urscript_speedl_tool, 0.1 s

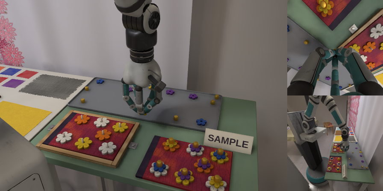R -14 419 608, -2 100 1, -88 -2 48, 12, tips 0 -13 146, 14 -5 147, 8 11 147, -9 12 147, -14 -5 147. Base. Camera 491, -2 53 85, 100 3 0

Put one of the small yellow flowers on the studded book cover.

speedl(in_tool([0.225, 0.047, -0.002, 0.03, 0.00, 0.00]), a=5)
rq_move(255)
set_thumb([0.000, 0.000, 0.000])
set_index([0.000, 0.000, 0.000])
set_middle([0.000, 0.000, 0.000])
set_ring([0.000, 0.000, 0.000])
set_little([0.000, 0.000, 0.000])
set_base([0.000, 0.000, 0.00])
